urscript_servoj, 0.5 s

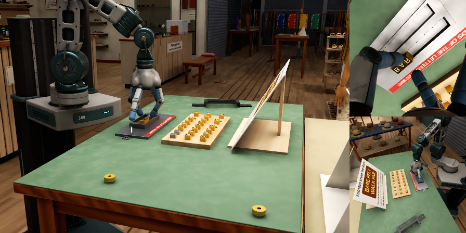R joints 24 -71 -3 136 0 47 21, 391 119 63, 1 1 -100, 90 43 1, 26, tips 0 -23 157, 120 0 141, 0 22 158, -120 0 141. Torso joints 577. Base. Camera 1358 -717 400, -68 69 -27, 71 70 0
servoj([0.4247, -1.2308, -0.0503, 2.3678, -0.0015, 0.8140, 0.3611])
rq_move(213)
set_thumb([0.000, -0.023, 0.157])
set_index([0.120, 0.000, 0.141])
set_middle([0.000, 0.022, 0.158])
set_ring([-0.120, 0.000, 0.141])
set_torso([0.577])
set_base([0.000, 0.000, 0.0000])

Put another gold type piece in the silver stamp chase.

servoj([0.3736, -0.9921, 0.2099, 2.0217, -0.0033, 0.9027, 0.1755])
rq_move(212)
set_index([0.124, 0.000, 0.138])
set_middle([0.000, 0.023, 0.158])
set_ring([-0.124, 0.000, 0.138])
set_base([0.000, 0.000, 0.0003])
